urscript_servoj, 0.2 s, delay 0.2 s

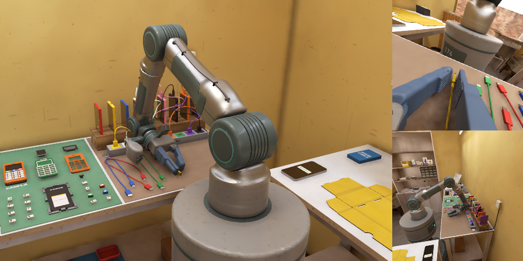R joints -27 59 96 -3 95 -3, 328 138 19, -81 -49 -33, -52 85 3, 13. Torso joints 171. Base. Camera -764 212 622, 91 -11 -39, -11 -99 3
servoj([-0.4780, 1.0372, 1.6820, -0.0584, 1.6559, -0.0570])
rq_move(218)
set_torso([0.171])
set_base([0.000, 0.000, 0.0000])

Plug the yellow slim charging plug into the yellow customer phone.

servoj([-0.4781, 1.0375, 1.6837, -0.0584, 1.6554, -0.0565])
rq_move(255)
set_base([0.000, 0.000, 0.0002])
